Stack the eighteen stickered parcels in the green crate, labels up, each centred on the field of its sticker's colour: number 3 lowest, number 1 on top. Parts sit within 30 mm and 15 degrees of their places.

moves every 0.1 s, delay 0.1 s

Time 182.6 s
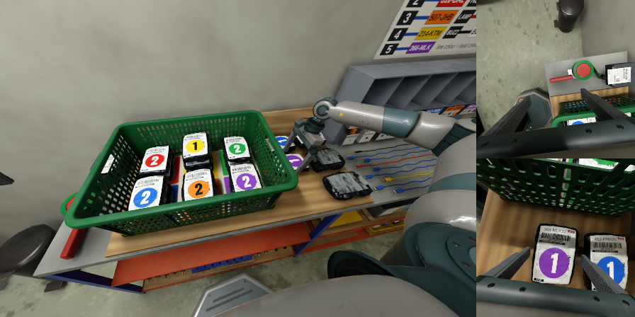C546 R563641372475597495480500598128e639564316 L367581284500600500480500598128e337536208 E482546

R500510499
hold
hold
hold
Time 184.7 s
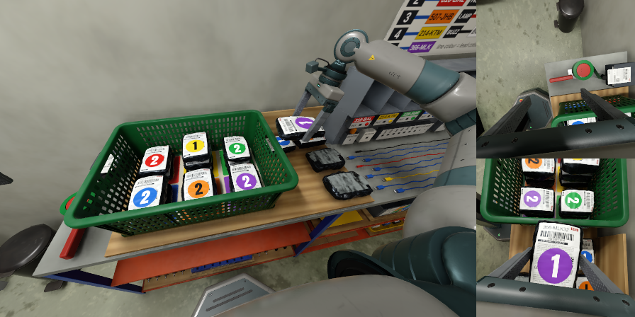C546 R556590369475597500498500600118e637549319 L367581284500600500480500598128e337536208 E482546

R470493482500524501500
R470497481500524501500
R470498480500524501500e491494509
R470498480500524501500e488491511
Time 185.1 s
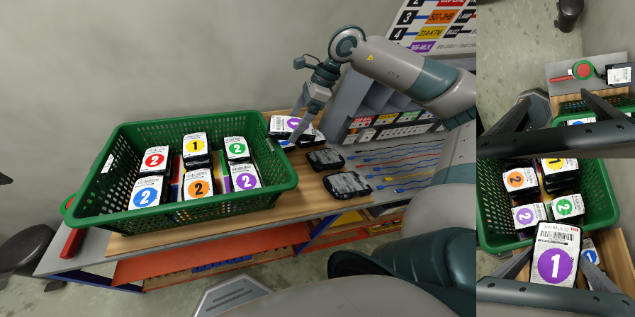C546 R546589363476597507526500597118e635548321 L367581284500600500480500598128e337536208 E482546

R471498481500524500500
R471498481500524500500
R471499481500524500500
R471499481500524501500
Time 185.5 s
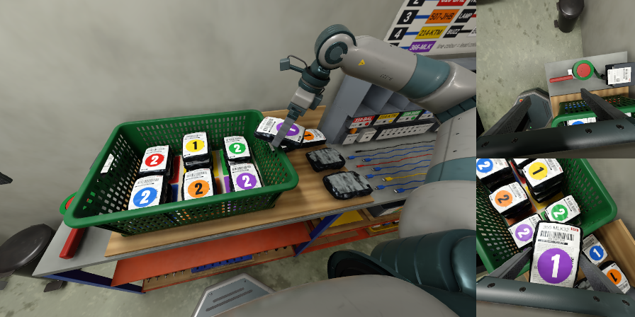C546 R536588357479597514552499585118e630544326 L367580284500600500480500598128e337536208 E482546

R471499481500524501500
R472498480499524501500
R472498480499524501500
R472498480500524501500
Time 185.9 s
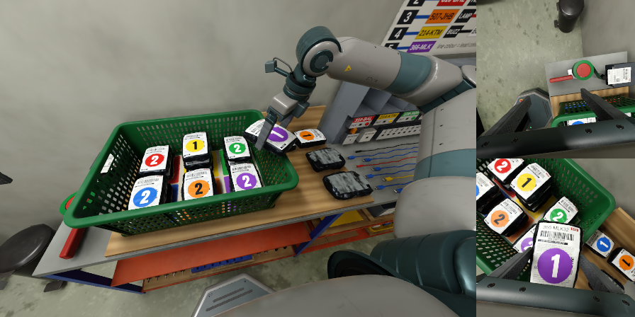C546 R526588350483597519574500567118e621541333 L367581284500600500480500598128e337536208 E482546

R472499480500524500500e461483523
R472499480500524500500e457480522
R472500480500524500500
R472507480500523500500
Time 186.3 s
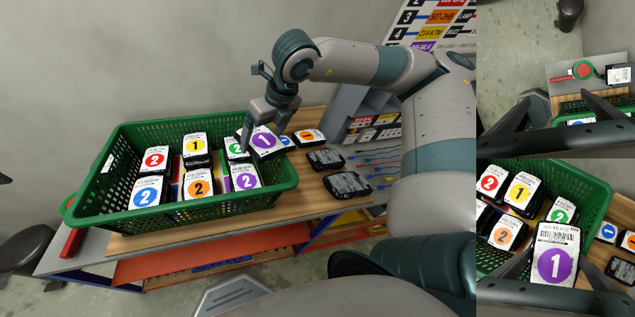C546 R517589344489597523590500543118e607535341 L367581284500600500480500598128e338536208 E482546

R473520481500523500500
R478536484500519501500
R486552489500512501500
R495550493500506501500
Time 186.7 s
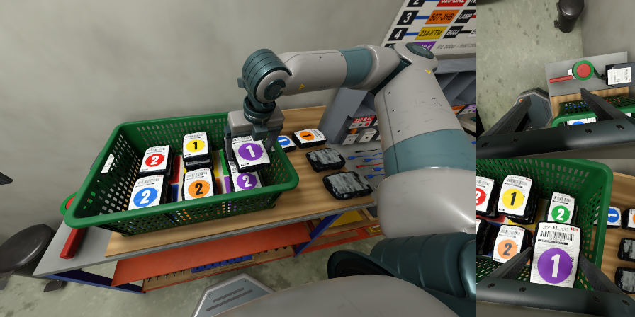C546 R509599339495597525598500522118e593537348 L367581284500600500480500598128e338536208 E482546

R500533497
R501513498
hold
hold
